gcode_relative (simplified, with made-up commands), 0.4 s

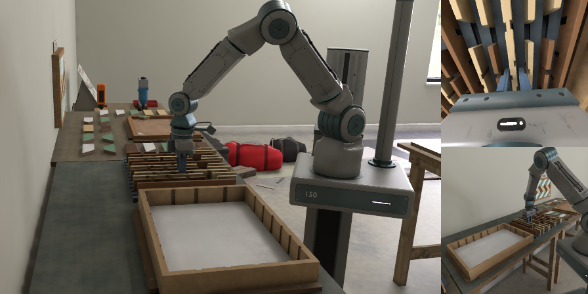R 206 -458 30, 0 0 -100, 89 46 0, 18. Base. Camera 1538 -55 502, -94 -20 -26, -22 97 5

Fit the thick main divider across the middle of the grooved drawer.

G91 G1 X-0.5 Y-0.3 Z9.6 A0.0 B0.0 C0.0 S0.0
